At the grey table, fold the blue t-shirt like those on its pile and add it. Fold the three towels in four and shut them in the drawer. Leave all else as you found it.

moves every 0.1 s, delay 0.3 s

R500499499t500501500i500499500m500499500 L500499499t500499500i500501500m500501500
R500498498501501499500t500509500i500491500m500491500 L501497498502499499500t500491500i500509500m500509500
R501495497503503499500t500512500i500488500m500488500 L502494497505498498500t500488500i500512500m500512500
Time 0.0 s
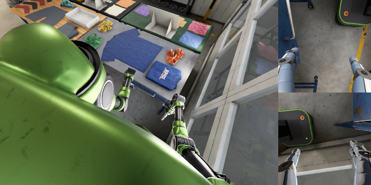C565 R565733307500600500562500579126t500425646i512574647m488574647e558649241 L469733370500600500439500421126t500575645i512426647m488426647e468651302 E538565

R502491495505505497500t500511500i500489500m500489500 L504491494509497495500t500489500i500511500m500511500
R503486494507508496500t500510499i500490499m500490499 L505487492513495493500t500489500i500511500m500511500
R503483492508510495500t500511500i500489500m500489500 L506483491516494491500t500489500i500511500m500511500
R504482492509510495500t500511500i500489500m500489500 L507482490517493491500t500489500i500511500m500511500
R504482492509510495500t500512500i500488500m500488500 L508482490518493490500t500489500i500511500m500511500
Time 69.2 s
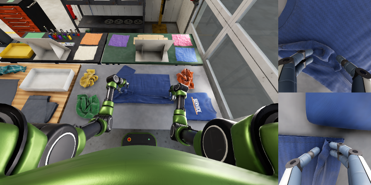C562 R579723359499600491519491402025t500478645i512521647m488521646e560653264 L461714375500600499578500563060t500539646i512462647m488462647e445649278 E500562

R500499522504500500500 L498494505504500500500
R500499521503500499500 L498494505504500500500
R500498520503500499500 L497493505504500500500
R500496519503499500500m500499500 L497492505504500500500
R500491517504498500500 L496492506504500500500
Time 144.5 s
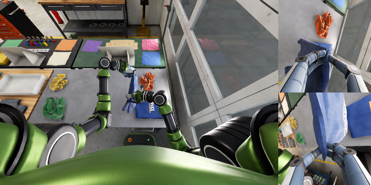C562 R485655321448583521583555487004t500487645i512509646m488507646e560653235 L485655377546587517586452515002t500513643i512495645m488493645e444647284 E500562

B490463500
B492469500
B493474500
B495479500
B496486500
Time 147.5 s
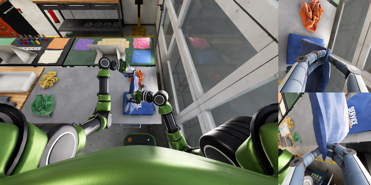C562 R485655321448583520583555487004t500487645i512509646m488507646e561653235 L485655376546587517586451515002t500513643i512495645m488493645e445647284 E500562

hold
hold
hold
hold
hold
hold
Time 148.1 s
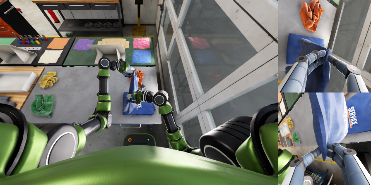C562 R485655321448583520583555487004t500487645i512509646m488507646e561653235 L485655376546587517586451515002t500513643i512495645m488493645e445647284 E500562

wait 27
R501499499 L501499499
R507500500500501499500 L507499500
R514500501501502498500 L514500501
R525501502501503497500 L525500502
R533501502501504497500 L533500503501499500500
R538501503501504496500 L539500504
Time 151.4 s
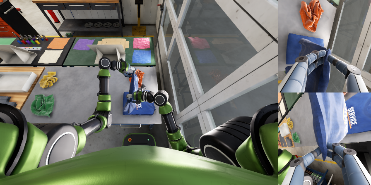C562 R487655321449584521583554486004t500487645i512509646m488507646e561653235 L487655377546587517586451515002t500513643i512495645m488493645e446647284 E500562

R540501503501505495500 L540501504
R540501504501505495500 L540501504
R540502504501505495500 L540501504
R540502504501505495500 L540501504501499499500
R540502503501505495500 L539501504
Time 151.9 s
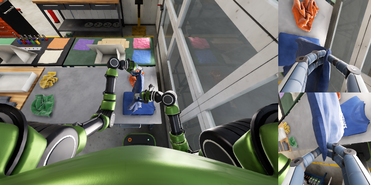C562 R502656323456586525585549482004t500487645i512509646m488507647e559652229 L502656379546587518586452515002t500513643i512495645m488493645e450646286 E500562

R540503503501505494500 L539503504
R540505502501504494500 L539504503500499500500
R539507502501504495500 L540506502
R539508501501504495500 L540507501501499500500
R539509500501504495500 L539509501
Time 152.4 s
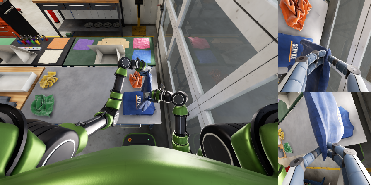C562 R520657325464589529587543477004t500487645i512509646m488507647e555652227 L519657381546587519586451516002t500513643i512495645m488493645e456644289 E500562

R539509500501504495500 L539509500501499499500
R538509500501504495500 L539509501
R538509500501504495500 L539509500
R538509500500504495500 L539509501501499500500
R538509501500504495500 L538508501
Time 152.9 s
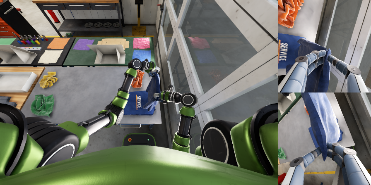C562 R537661326471590532588538473004t500487645i512509646m488507647e550651226 L536661382546587520586451516002t500513643i512495645m488493645e463642291 E500562

R532508500500503495500 L532507500
R524507500500503496500 L524506500500499499500
R511508499500501496500 L511508499
R499511499499500496500 L499511499
R488517499497499495500 L488517499499500498500
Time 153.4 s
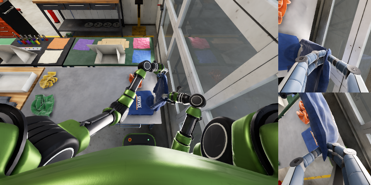C562 R551665327479592534589532469004t500487645i512510646m488507647e546652229 L551665383545587521586451517002t500513643i512495645m488493645e469638293 E500562

R481523499496498494500 L481523499499501497500
R477527499495497493500 L477527499498501497500
R476528499495497493500 L476529499
R474526499496497493500 L475526499498501498500
R473524499496497493500 L473525499
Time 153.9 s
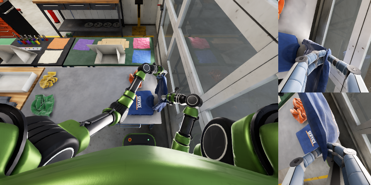C562 R548673327485594529592524469004t500487645i512510646m488507647e548651227 L547673383548586519584449517002t500513643i512495645m488493645e467640292 E500562

R471522498497496494500 L471522499499502498500
R469520498497496495500 L470521498
R469520498497496495500 L469520498499502498500
R468519499497496495500 L469520498
R468520499497496495500 L469520499499501499500
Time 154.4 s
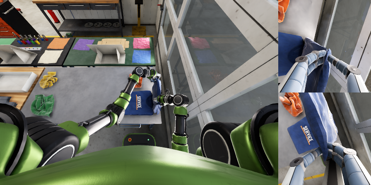C562 R537684327493597523595513473004t500488645i512510646m488508647e554651225 L536684383550585516583447517002t500513643i512495645m488493645e462642290 E500562

R468519499497497495500 L469520499499501499500
R469519499497497494500 L469520498499502499500
R469520498497497494500 L469520498
R469520498497497494500 L469520498499502500500
R469520498497498494500 L470520498
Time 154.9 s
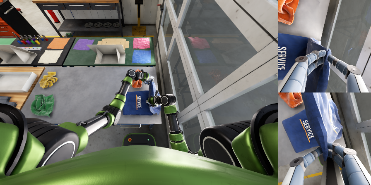C562 R524693327500598518597504477004t500488644i512510646m488508647e559652230 L524693383552584514583446516002t500513643i512495645m488493645e457644289 E500562

R469520498497498493500 L470520498499502500500
R470520498498498493500 L471520499
R474517498498498494500 L475517499499501500500
R479513498499498496500 L480513499
R487507499499499498500 L488508498499501501500
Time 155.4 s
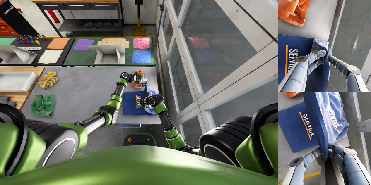C562 R511702327510599514598493481004t500488644i512510647m488508647e560653238 L511702382553584512583446514002t500513643i512495645m488493645e452644290 E500562

hold
L499500498
hold
hold
hold
